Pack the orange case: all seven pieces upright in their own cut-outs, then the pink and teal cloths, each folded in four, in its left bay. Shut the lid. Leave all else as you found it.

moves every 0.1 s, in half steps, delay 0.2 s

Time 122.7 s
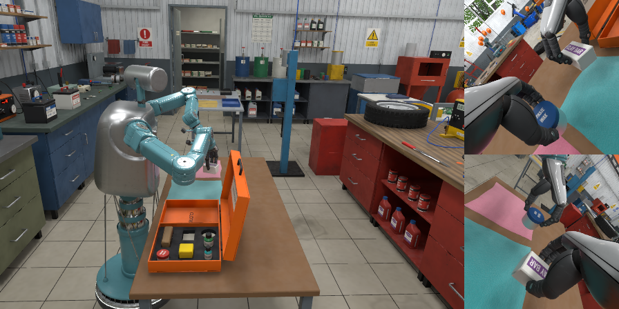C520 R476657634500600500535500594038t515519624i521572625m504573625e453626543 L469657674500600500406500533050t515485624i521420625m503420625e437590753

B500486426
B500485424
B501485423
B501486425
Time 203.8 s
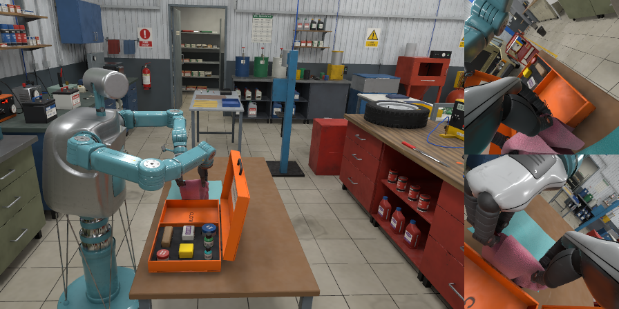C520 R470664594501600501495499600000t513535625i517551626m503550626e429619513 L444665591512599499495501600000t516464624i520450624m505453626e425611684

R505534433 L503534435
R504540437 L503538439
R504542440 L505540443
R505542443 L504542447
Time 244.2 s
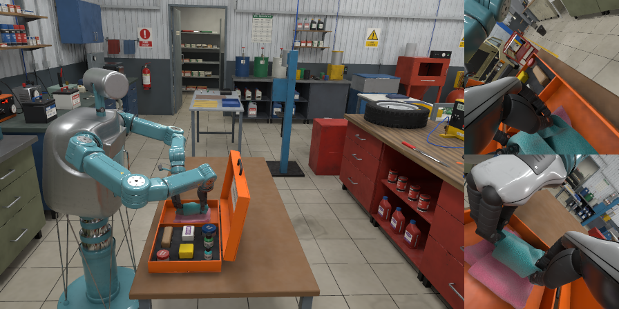C520 R472678567500600502494498600000t514533626i520548625m505549626e420627500 L445677566512599499495502600000t516464625i520449625m504451626e426627661

R502518482 L501516484
hold
hold
hold
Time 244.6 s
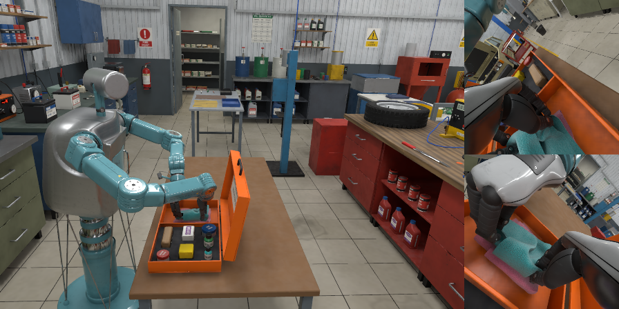C520 R472684561500600502494498600000t514533626i520548625m505549626e418629498 L445684560512599499495502600000t516464625i520449625m504451626e424631655

hold
Rt502519493i500490496m500496497 Lt501483494i500506497m501505496
Rt501509497i501504501m499505499 Lt500494497i500497499m500496498
Rt501497498i500515501m499515499 Lt500506499i501487500m500485499
Rt500493499i500515500m500514499 Lt499511500i500485501m500486500
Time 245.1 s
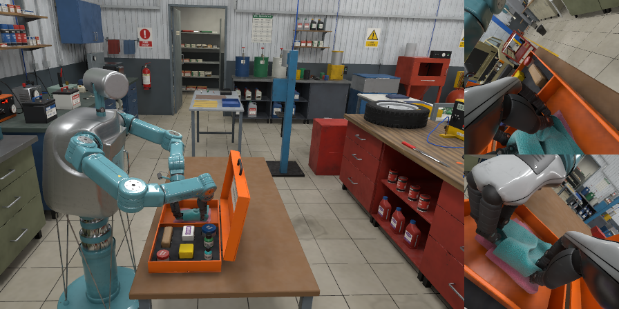C520 R472684561500600501494499600000t515533626i521548625m505549626e418629498 L445684560512599499495502600000t516464625i521449625m504451626e424631655

Rt500490500i499519499m500516500 Lt499514501i500485501m500484500
Rt500493500i500511499m500508500 Lt499508501i500493501m500492500
Rt500497500m500504501 Lt500503500i500498500
hold
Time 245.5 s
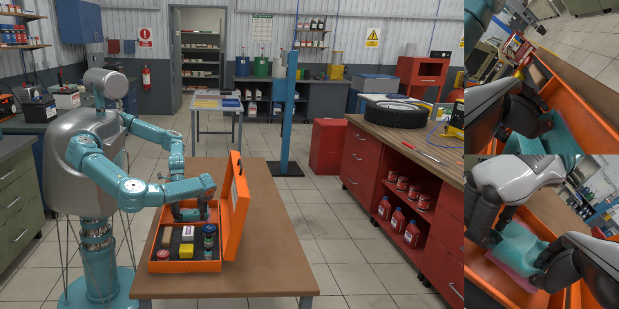C520 R472684561500600501494499600023t515527624i521565625m504566625e418629498 L445684560512599499495502600025t515473625i521433625m504434626e424631655

hold
Ri500499500
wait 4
R499490502 L500490500
R499470502 L500472500
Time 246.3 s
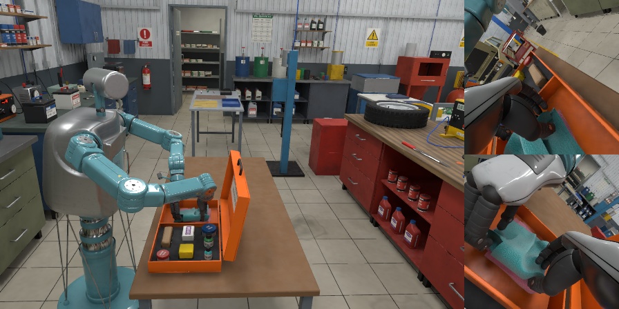C520 R472684561500600501494499600027t515525624i521567625m504568626e418629498 L445684560512599499495502600027t515474624i521432625m504432625e424631655

R500454507 L500454507
R499446519 L499444519
R499466526 L499466526
R498506528 L499506526
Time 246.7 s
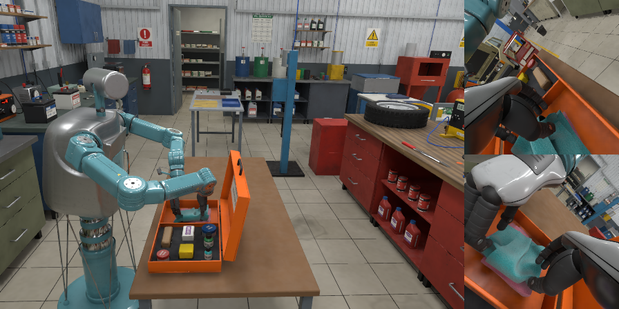C520 R472677563500600501494499600027t515525624i521567625m504568626e418627498 L445677561513599499495502600027t515474624i521432625m504432625e425628656

R500540514 L498540513
R502556494e495518504 L501556496e493522493
R501556481e491516499 L500556483
R499550480e491516496 L501550481
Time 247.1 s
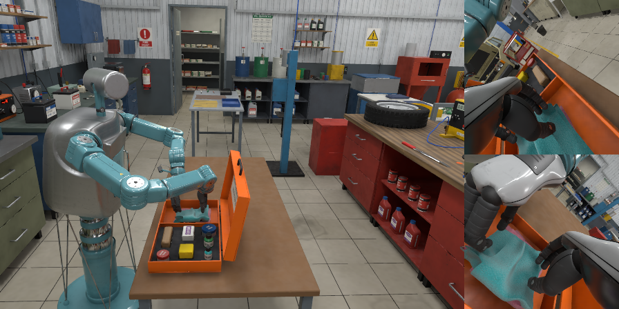C520 R472679567500600501494499600027t515525624i521567625m504568626e420628500 L445679565512599499495502600027t515474624i521432625m504432625e425628660

R499536487 L500536486
R502518494 L502516494
hold
hold
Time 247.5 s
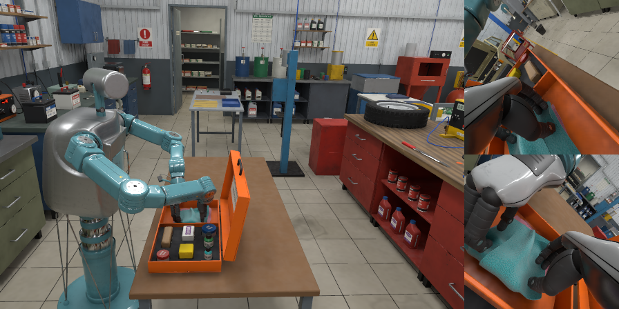C520 R472688563500600501494499600027t515526624i521567625m504567625e418631500 L445688562512599499495502600027t515474624i521432625m504432625e424633656

hold
R499484502 L499482502
R499464502 L501460503
R501444503 L501440503
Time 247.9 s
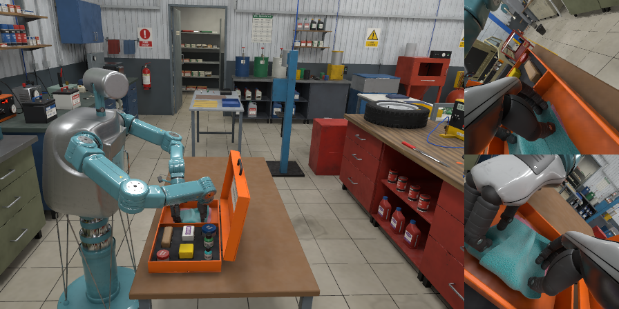C520 R472688563500600501494499600026t515526624i521567625m504567625e418631500 L445688562512599499495502600027t515474624i521432625m504432625e424633656

R501432503 L500430507
R499424504 L500422514
R499420504 L499416523
R502410501500502500500e506458492 L498414542499498502500e510450543
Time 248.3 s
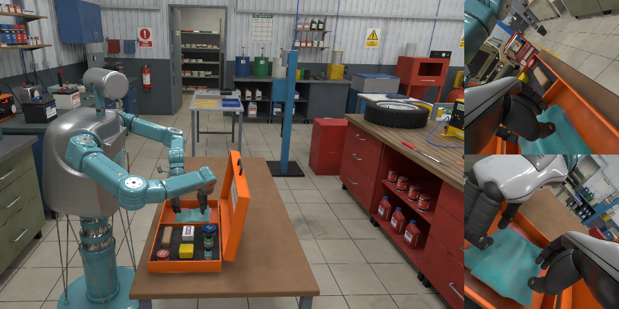C520 R472676564500600501494499600027t515526624i521567625m504567626e419627498 L445675563513599499495502600027t515474624i521432625m504432625e426628658

R501404496503506499500e502458489 L499420562499492502500
R503416488508516498500e488468475 L501442580501482503500
R504434481513526495500 L505466588499470504500
R506450477516530494500 L509486591499464504500
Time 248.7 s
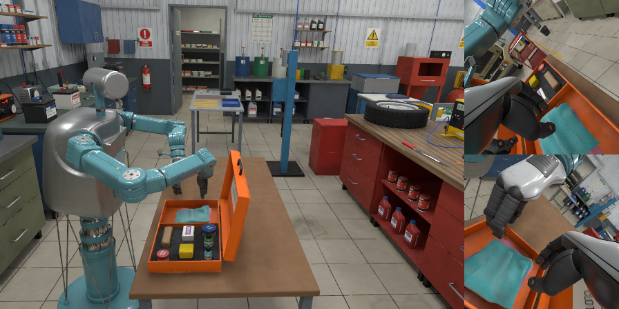C520 R472657564501600503498497600027t515526624i521567625m504567626e420619497 L445658573512599498491503600027t515474624i521432625m504432625e428618667

R506456477516532494500 L507494589499462504500
R506460477516532494500 L505498588498462506500
R506460477516532494500 L508498588498462506500
R506460480516532494500 L508498588499462504500
